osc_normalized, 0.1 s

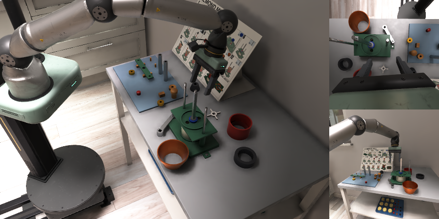R 663 148 175, -19 -25 -95, -79 61 0, 70. Camera 821 -591 806, -26 66 -71, 93 36 -1

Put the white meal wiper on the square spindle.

[0.025, 0.026, -0.062, -0.024, 0.014, 0.193, -0.27]
